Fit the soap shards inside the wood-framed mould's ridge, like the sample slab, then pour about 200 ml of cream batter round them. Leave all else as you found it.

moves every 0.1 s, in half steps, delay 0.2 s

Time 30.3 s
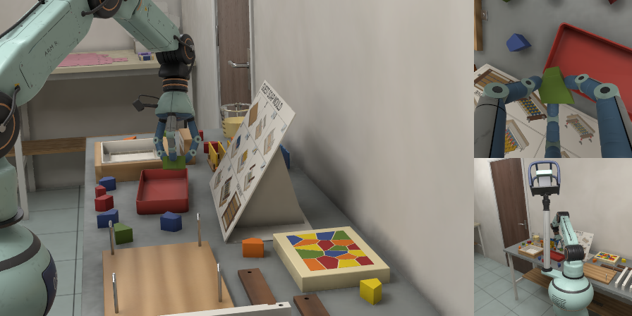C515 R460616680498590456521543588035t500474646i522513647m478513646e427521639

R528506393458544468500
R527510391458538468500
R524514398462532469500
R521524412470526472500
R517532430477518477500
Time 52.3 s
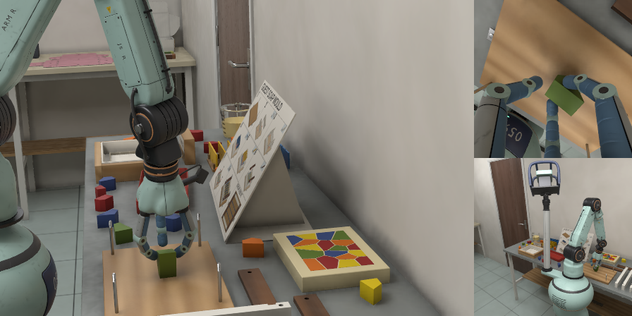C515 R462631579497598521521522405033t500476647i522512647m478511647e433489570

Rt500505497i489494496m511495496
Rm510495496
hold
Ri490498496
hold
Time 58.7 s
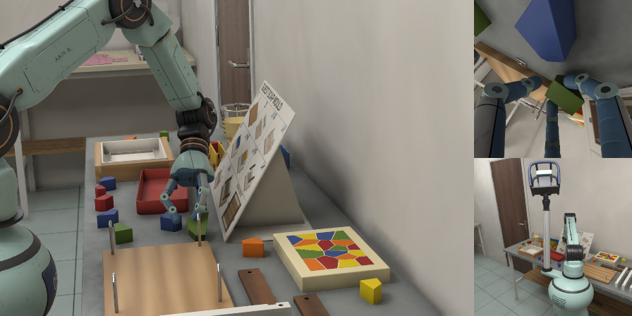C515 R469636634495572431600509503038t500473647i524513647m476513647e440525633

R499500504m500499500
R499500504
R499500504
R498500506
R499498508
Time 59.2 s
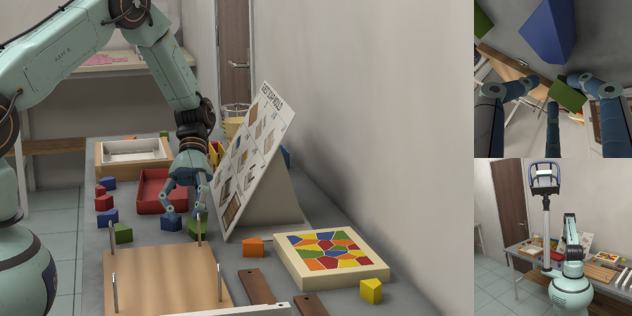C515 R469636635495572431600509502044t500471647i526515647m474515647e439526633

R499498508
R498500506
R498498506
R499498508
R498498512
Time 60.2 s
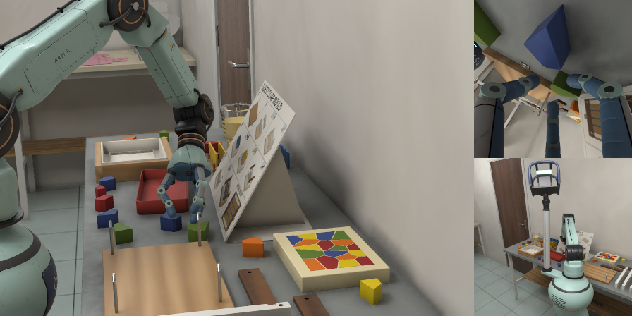C515 R468634641495572431600509502044t500471647i526515647m474515647e437526636

R498468510
hold
hold
R500490500
R500478500
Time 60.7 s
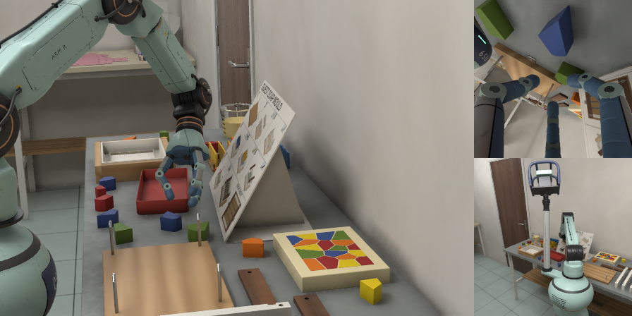C515 R467627644495572431600509503044t500471647i526515647m474515647e436523635

R500462500
R500454500
R500458500
R500472500
R502486501
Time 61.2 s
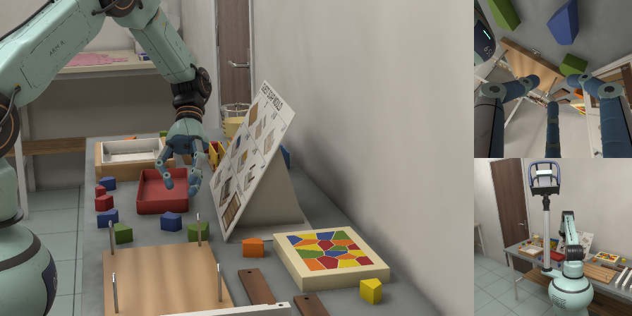C515 R467619644495572431600509503044t500471647i526515647m474515647e434519633

hold
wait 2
Rt500499500
Rt500492502i506503502m494504502
Rt500479504i520512504m479512504
Rt500463503i532518502m466520502
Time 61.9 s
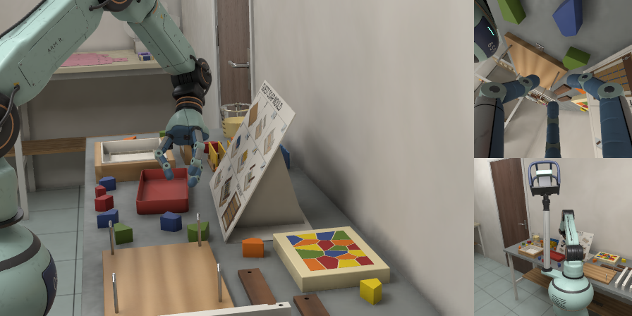C515 R467615644495572431600509502044t500470647i526515647m474515647e433517632

Rt500456498i538522498m465520499
Rt500470497i528516496m472516496
Rt500484496
Rt500492498i506504498
hold
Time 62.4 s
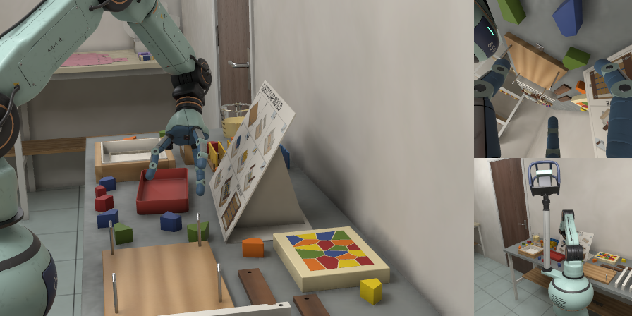C515 R467615644495572431600509502133t500424648i565537649m436537649e433517632

Rt500497499
R500498500t500507501i496497500m505497500
R500490500502498501500t500514500i490494500m510494500
R501478498504498501500
R507460492508498503500t500509499i491495499m509495499
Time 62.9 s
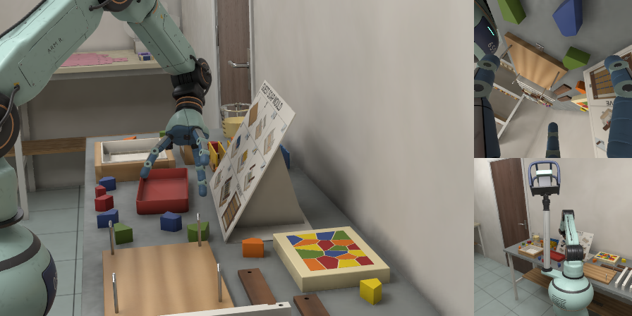C515 R467615644495572431600509502142t500418647i570540647m430540647e433517632

R514448486511496504500t500506499i491495499m509495499
R521448476513494505500t500506500i491495500m509495500
R529454468513494505500t500506500i490494500m510494500
R541462457518492504500t500507500i489494500m511494500
R548472449521490506500t500507500i490494500m510494500
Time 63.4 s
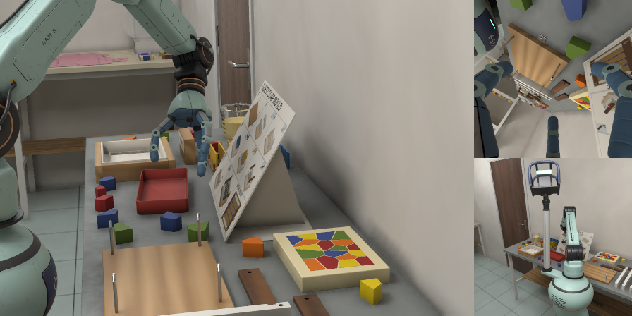C515 R471604640495578438599512508109t500435646i553531647m447531647e431505621

R556482439525488507500t500508500i490494500m510494500
R563492431528486506500t500508500i490494495m510494495
R567500426530484505500t500509500i490494492m510494492
R567506426532482505500t500509500i489494488m512493487
R569510425532482505500t500511497i489494490m511494490
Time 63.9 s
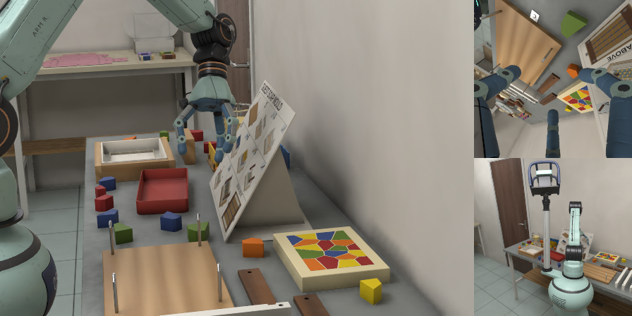C515 R484599627496589454597514520081t500445646i539523646m461523646e432497607

R567510426531484503500t500512493i490494494m510494494
R564510429530484500500t500512489i497498497m503498497
R560510434526484499500t500512489i496498499m503498499
R560510434523486500500t500510492
R562512433523486500500t500508496
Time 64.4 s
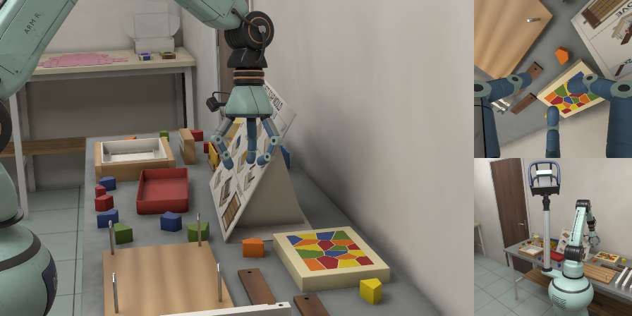C515 R502601607498598482592509539046t500463640i524514633m476514633e437494591

R566514430522486499500t500499503i498498499m503499499
R567512426518488498500t500497503i495497497m506497497
R566512428511494498500t500499499i500499500m500500501
R569514427t500504497i501501501m499501501
R566516430t500505498
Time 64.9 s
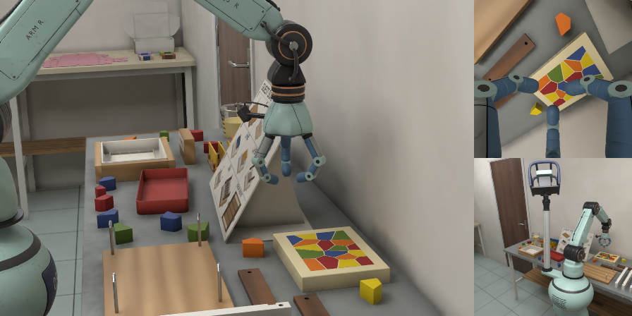C515 R520604589499600503586500551037t500470635i521512632m479512632e447499579

R566518430
R562522435m499500500
R561530437
R554540445
R548548449
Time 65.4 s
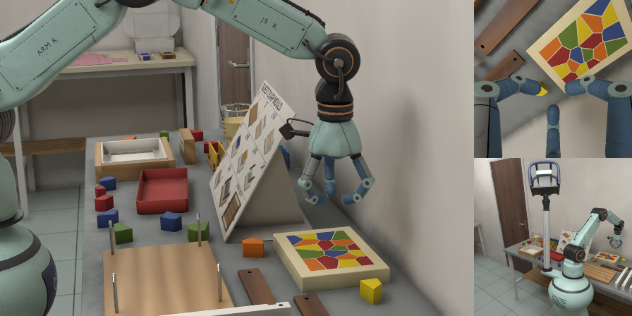C515 R540610568499600505586498552035t500474633i522513633m478513632e462517568

R541558457
R530564468
R520566480
R511562487
R505548493
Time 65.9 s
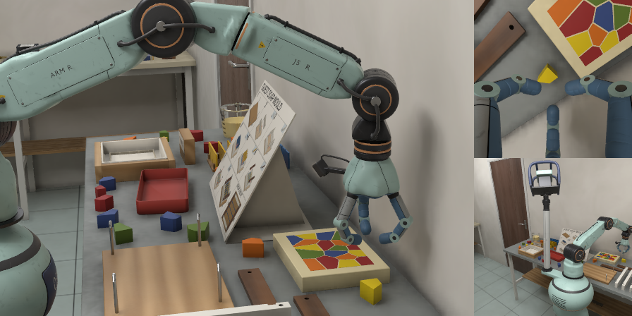C515 R551625557499600505586499552035t500475633i522513633m478513632e472535563

R503530499
R500514500
hold
hold
R496506499
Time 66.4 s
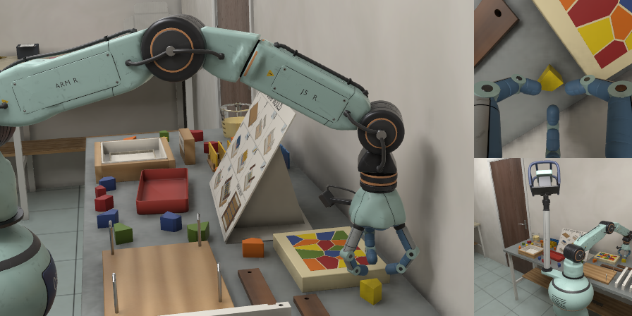C515 R553634555499600505586498552035t500475633i522513633m478513632e473540562

R494514498
R496518499
R498520499
R500518500
R500516500
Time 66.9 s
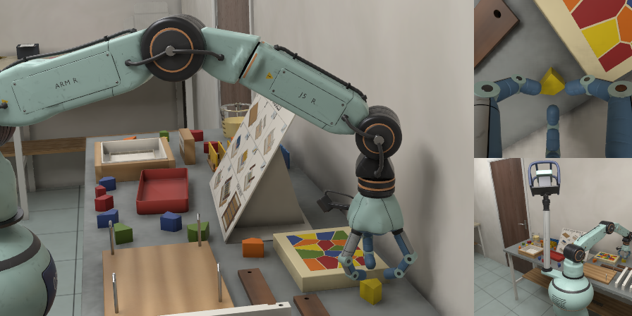C515 R552637555499600505586498552035t500475633i522513633m478513632e474541562

R500512500
R500508500
hold
hold
Rt500505500i496497500m504498500
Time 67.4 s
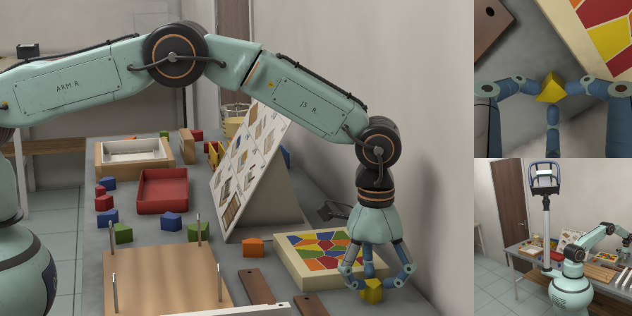C515 R552640555499600505586498552035t500475633i522513633m478513632e474542562

hold
Ri496497500m504498500
Rt500504500i495497500m504497500
Ri495498500m504497500
Rt500498500i499500500m501500500
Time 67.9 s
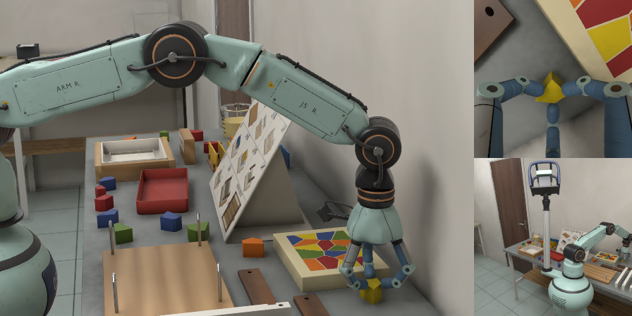C515 R552640555499600505586498552025t500480633i518510633m482511633e474542562

Rt500500498i496498497m503499498
Rt500502497i494497495m505497496
Ri494497496
hold
hold
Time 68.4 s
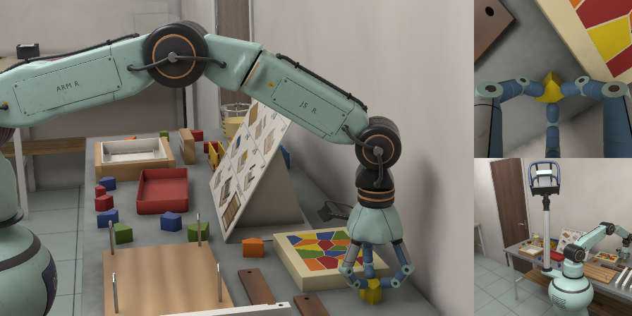C515 R552640555499600505586498552025t500479632i517509633m482510632e474542562

R500498500
R500492500
R500486500i495498497m504498498
R500480500t500502499i496499498m503499499
R502472501
R502466501
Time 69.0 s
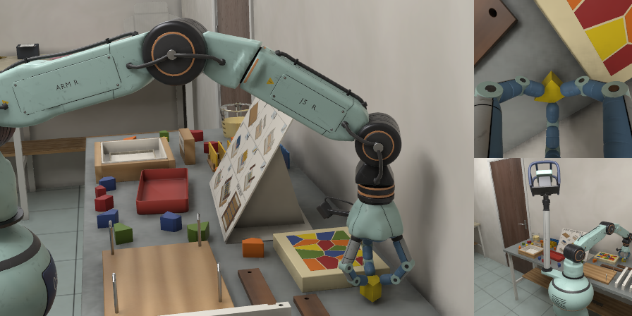C515 R552638555499600505586498552025t500479632i517509633m482510632e474541562

R500468500
R500472500
R500484500
hold
R500500500
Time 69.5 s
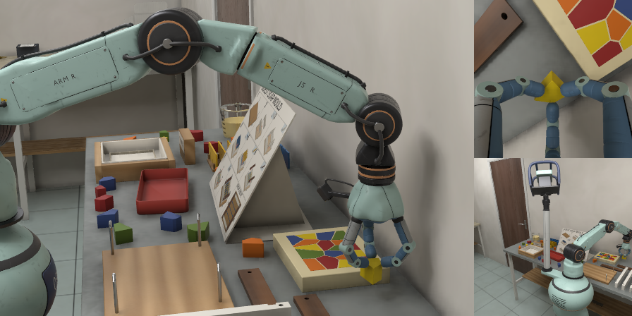C515 R552630555500600505586498552025t500479632i517510633m482510633e472537562

hold
R497498501
R492488505
R484476515
R470460530
R454450545
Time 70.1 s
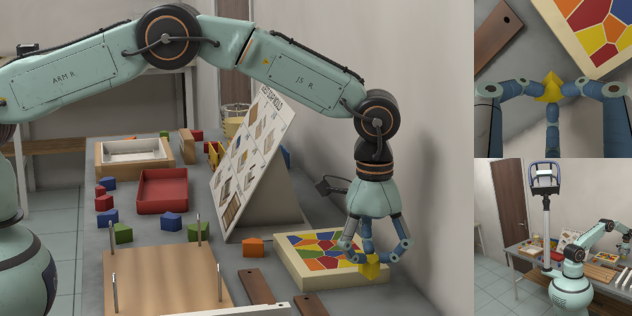C515 R551628556499600505586498552025t500479632i517510633m482510633e472535562

R435454564i497498498m504498498
R421468578i496497497m505498497
R419482583499500502500i497498498m504498498
R418490585i496498497m504498497
R418494587i496498498m504499498
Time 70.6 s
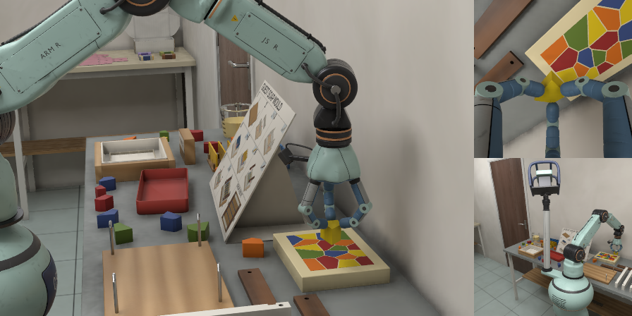C515 R532618575500600504586498551025t500479632i518509633m482510632e458511572

R415494588m504498498
R415494588t500503498i495498497m505498497
R415494588
R418496585
R423496583
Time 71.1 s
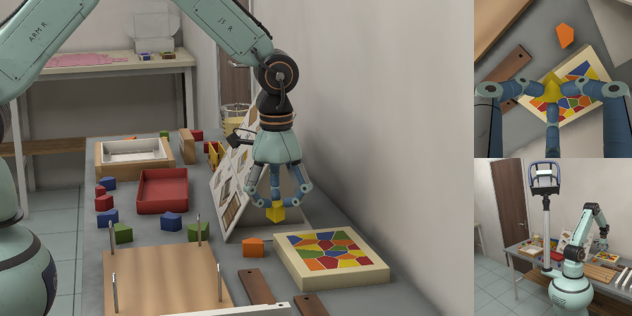C515 R511617596500600504586498552025t500479632i518509633m482510632e447500581

R427496584499502502500
R427496591499506502500
R431498596501520503500
R436498600501536503500
R439500605499548502500
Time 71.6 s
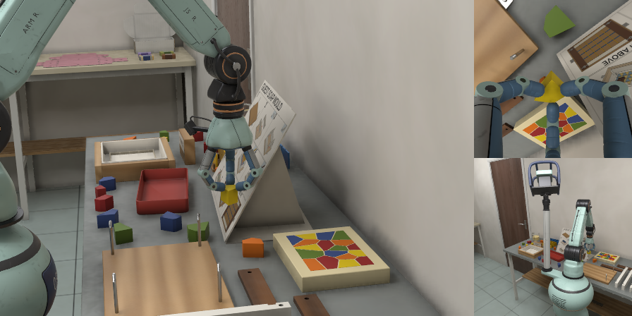C515 R488616623499600503589499545025t500479632i518509633m482510632e434493593

R446502610499556502500
R450504614499562502500
R457504612499566502500
R464504617499570502500
R468506618499572502500
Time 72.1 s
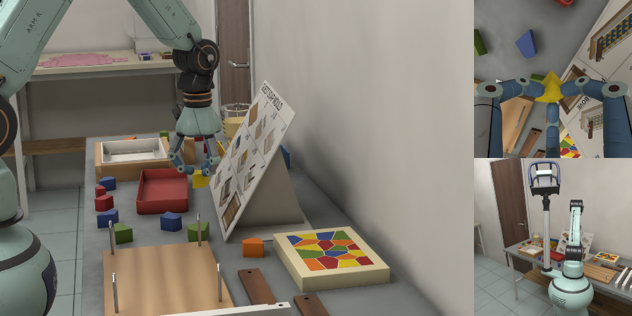C515 R474616650500600502600500500025t500479632i518509633m482510632e430494604

R469506616499572502500
R470506619499574502500
R470506619500572500500
R471506617500566500500
R471506617500562500500
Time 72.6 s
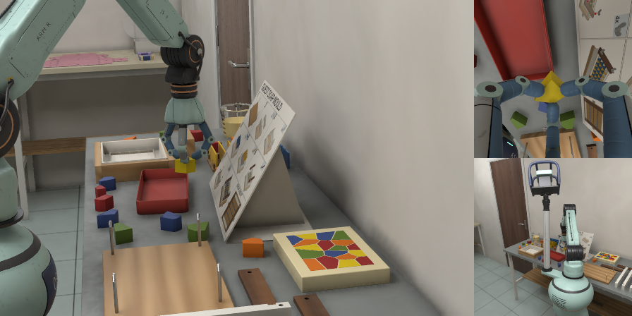C515 R465617682499600500578501437025t500479632i518509633m482510632e428503622

R469506614500556500500
R472506607500548500500
R478506592501536498500
R483504566501524498500
R490502541500514500500
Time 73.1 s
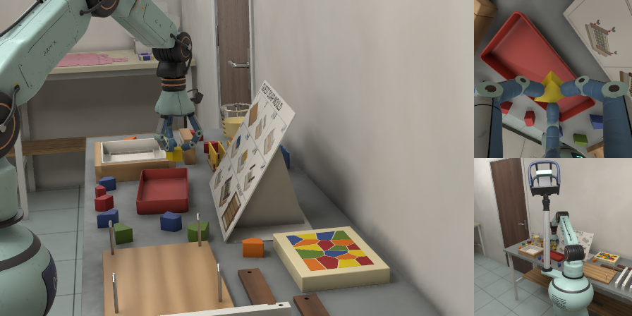C515 R457619715500600499533499406025t500479632i518509633m482510632e424524643

R495500519t500502499m504497498
Ri496499498m503498498
hold
hold
B500501500
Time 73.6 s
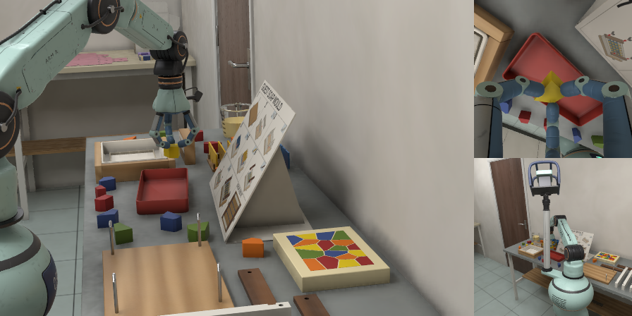C515 R455619721500600499527499404025t500479632i517509633m482510632e423528646

B499503500
B498507500
B496512500
B495516500
B494518500
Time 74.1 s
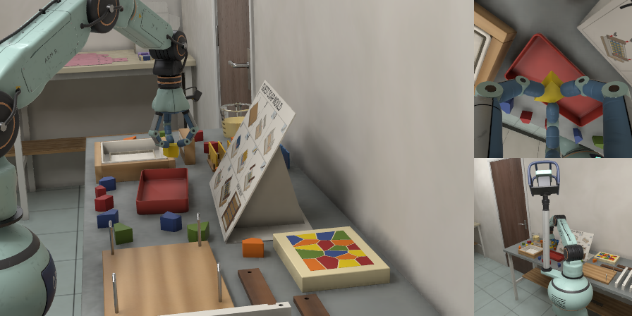C515 R454619723500600500528500404025t500479632i517509633m482510632e422528649

B493521500
B493525500
B492528500
B491530500
B490532500
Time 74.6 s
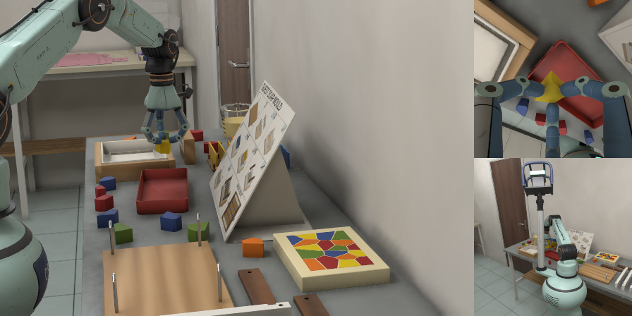C515 R447619735500600499528500404025t500479632i517509633m482510632e415528660

B489534499
B489536499
B489537500
B488537500
B488537500
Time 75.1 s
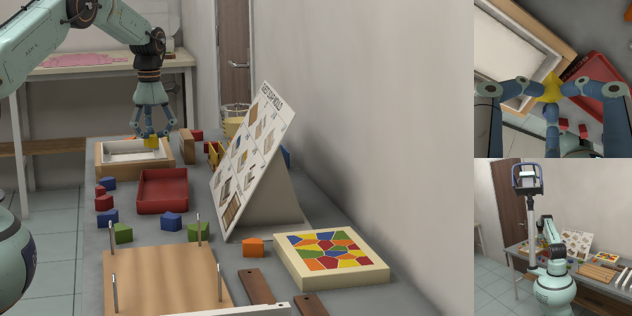C515 R437619752500600499527499404025t500479632i517509633m482510632e405528677

B489537500
B489537500
B489537500
B489536500
B489534500
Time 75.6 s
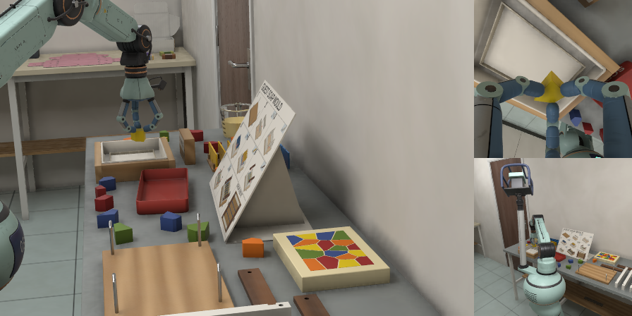C515 R426619771500600499527499404025t500479632i517509633m482510632e394528696

B490532500
B491530500
B492527499
B492525499
B493521500
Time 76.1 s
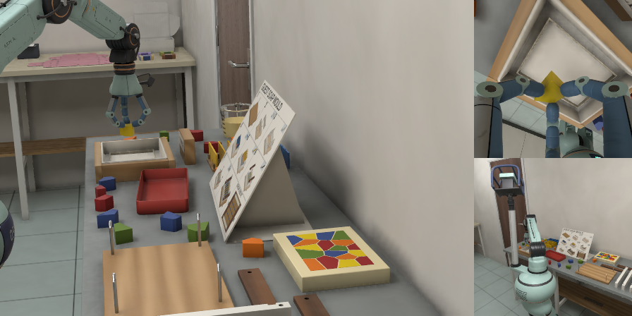C515 R417619786500600499527499404025t500479632i517509633m482510632e385528712

B494518500
B496514500
B497510500
B498507500
hold
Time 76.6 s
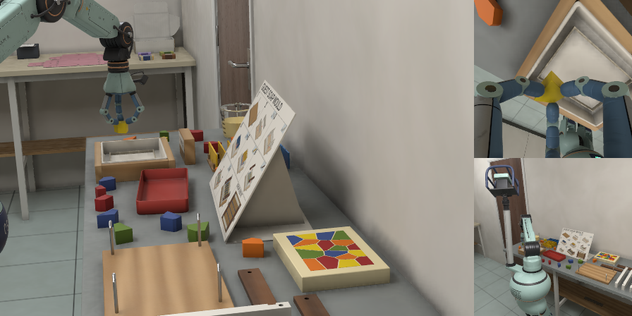C515 R412619794500600499527499404025t500479632i517509633m482510632e380528720

hold
hold
R506508496500498500500
R508516495
R512524491499496497500
